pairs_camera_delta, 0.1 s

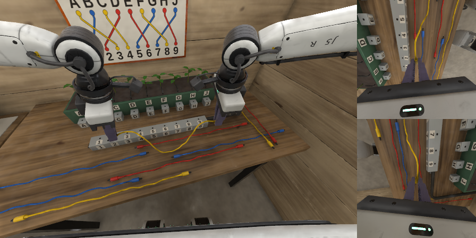R 147 5 445, 11 55 83, -3 -83 56, 12. L -218 53 393, -21 65 73, 38 74 -55, 11. Base. Camera 463, 0 -67 -74

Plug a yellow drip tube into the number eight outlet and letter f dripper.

R: position x=-21 y=-27 z=-17 rotation rx=+1.5 ry=-4.0 rz=+8.3 grip=-12 | L: position x=+30 y=-47 z=+0 rotation rx=+4.0 ry=+3.9 rz=-6.2 grip=-11 | base forward=+0 left=+0 turn_left=+0.0
